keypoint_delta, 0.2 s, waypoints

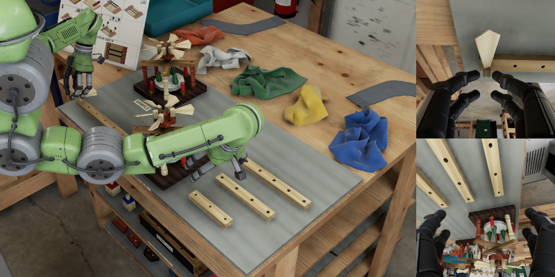R -3 862 928, -23 87 44, -88 0 -47, 124, tips 19 -70 147, 18 70 147, -18 70 146, -18 -70 146. L -482 957 1400, -29 92 -27, 67 0 -74, 18, tips 18 17 146, 18 -17 146, -18 -17 146, -18 17 146. Base. Camera 1885, -2 64 77, 100 2 0

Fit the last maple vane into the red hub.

R500500498506499504498501501t500499500i500500500m500500500r500500500 L501505500503501496497500503t500501500i500500500m500501500r500500500 B501500500
